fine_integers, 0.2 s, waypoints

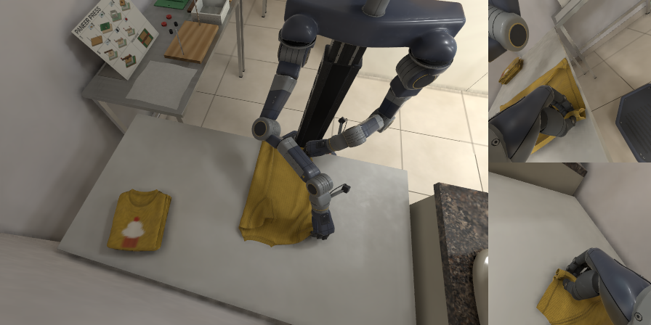R 597 43 15, 0 0 -100, 87 50 0, 1, tips 16 42 122, 21 58 125, 4 58 124, -13 55 122, -28 57 109. L 274 -38 15, 0 -1 -100, -9 100 -1, 0, tips 16 -43 122, 21 -57 125, 4 -57 124, -12 -54 121, -28 -57 109. Base. Camera 825 -191 943, -42 -13 -90, -25 97 -3
59671,4283,1453,-15670,-27194,-10,147,1580,4154,12237,2115,5773,12481,393,5829,12418,-1253,5520,12188,-2808,5711,10919,27405,-3787,1534,-1417,31349,-116,0,1586,-4256,12237,2088,-5701,12465,395,-5750,12448,-1226,-5431,12148,-2752,-5651,10928,0,0,0

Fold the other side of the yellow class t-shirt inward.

59667,4283,1388,-15671,-27193,-11,0,1669,4760,12025,2091,5295,12345,393,5614,12402,-1251,5426,12182,-2796,5644,10917,27363,-3735,1493,-1416,31349,-89,40,1586,-4855,12033,2087,-5144,12306,394,-5424,12361,-1226,-5206,12150,-2755,-5498,10929,-15,-6,-1
